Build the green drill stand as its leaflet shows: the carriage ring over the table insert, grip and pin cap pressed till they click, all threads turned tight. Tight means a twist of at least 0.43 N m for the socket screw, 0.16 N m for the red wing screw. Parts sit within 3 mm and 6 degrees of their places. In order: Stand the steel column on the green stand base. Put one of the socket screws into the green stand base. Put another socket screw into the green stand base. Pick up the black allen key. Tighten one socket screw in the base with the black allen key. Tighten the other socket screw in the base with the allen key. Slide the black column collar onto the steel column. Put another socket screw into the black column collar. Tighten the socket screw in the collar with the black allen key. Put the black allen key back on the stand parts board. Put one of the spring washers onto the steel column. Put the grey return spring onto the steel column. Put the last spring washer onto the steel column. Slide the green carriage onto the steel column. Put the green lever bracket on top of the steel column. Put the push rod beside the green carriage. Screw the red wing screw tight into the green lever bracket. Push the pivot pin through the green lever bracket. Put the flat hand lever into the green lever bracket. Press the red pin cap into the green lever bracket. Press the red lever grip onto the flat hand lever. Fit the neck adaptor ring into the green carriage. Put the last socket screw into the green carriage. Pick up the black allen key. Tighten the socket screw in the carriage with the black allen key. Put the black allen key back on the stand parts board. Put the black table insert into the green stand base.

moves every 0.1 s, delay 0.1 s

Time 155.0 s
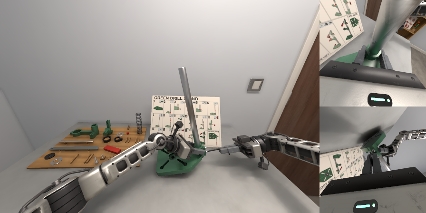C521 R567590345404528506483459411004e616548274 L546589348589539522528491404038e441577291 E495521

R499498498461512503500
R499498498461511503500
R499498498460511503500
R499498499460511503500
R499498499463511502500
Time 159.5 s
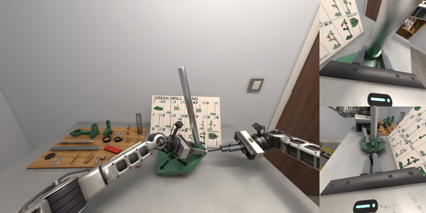C521 R567587345404527506494460592004e617557271 L546589348589539522528491404038e441577291 E495521

R499501497540489497500
R499500498537490498500
R498501499523493499500
R495501500507498499500
R496500500492502500500
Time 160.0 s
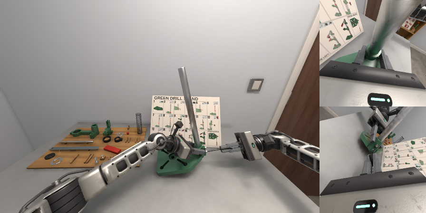C521 R566588344404528506481422560004e617559270 L546589348589539522528491404038e441577290 E495521

R498499500482505501500
R498499501476507502500
R498499501476507502500e500496502
R499499500484505501500
hold
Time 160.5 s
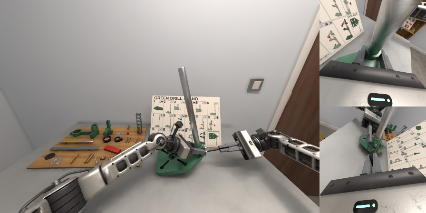C521 R566587345404528506490446584004e616558271 L546589348589539522528491404038e441577291 E495521

hold
hold
R500499501484505501500
R500499502468510502500
R500499502461511503500
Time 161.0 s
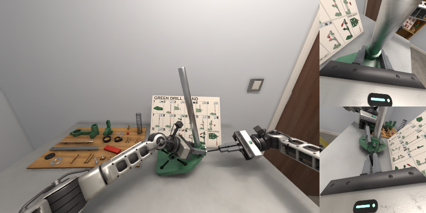C521 R566587345404528506495463593004e617557271 L546589348589539522528491404038e441577291 E495521

R500499502461512503500
R500499502461512502500
R500499502461512502500
R500500502460512503500e499495505
R501501502460512503500
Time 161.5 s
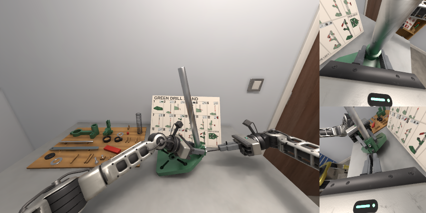C521 R566587346404528506516535592004e616556272 L546589348589539522528491404038e441577291 E495521

R501501501461512502500
R501501501461512502500
R501501501461512503500
R501501501460512503500
R500501501460512502500
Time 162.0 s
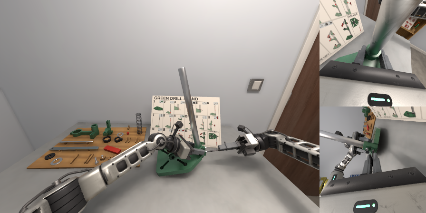C521 R566588347404527506527588540004e616555273 L546590348589539522528491404038e441577290 E495521

R501501500461512502500
R501501500461512502500e501494501
R501502500460512503500
R501502500460512503500
R500501499461512502500
